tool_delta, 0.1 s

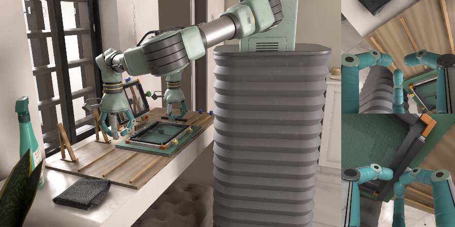R 6 448 1415, 1 100 0, 44 0 90, 8, tips 0 -17 133, 7 6 130, -7 6 130. L -184 361 974, 0 100 0, -90 0 44, 22, tips 0 19 133, 16 -10 133, -17 -10 133. Base. Camera 504, -1 28 96, 100 3 0

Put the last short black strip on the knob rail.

R501495510501500500492t500512493i498493496m503493496 L500500500t500500500i500500500m500500500 B500500500
